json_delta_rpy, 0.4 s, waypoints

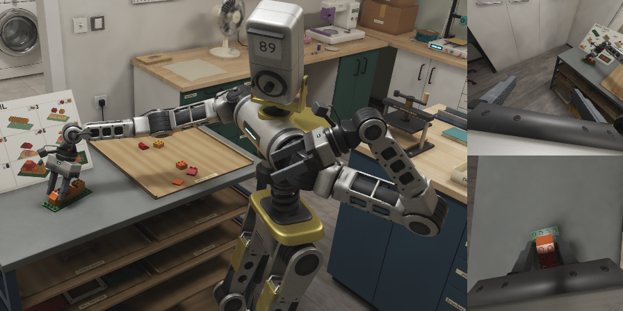R 647 -316 43, 34 25 -91, 58 -81 0, 44. L 202 344 453, 80 -30 -52, -42 -90 -13, 110. Base. Camera 663 1190 985, -34 -81 -47, -93 35 7

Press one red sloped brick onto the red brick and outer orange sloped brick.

{"right": {"position": {"x": -3.5, "y": -0.9, "z": 16.2}, "rotation": {"roll": -0.1, "pitch": 0.0, "yaw": 0.0}}, "left": {"position": {"x": -0.1, "y": 0.1, "z": 0.0}}, "base": {"forward": -0.1, "left": 0.0, "turn_left": 0.0}}
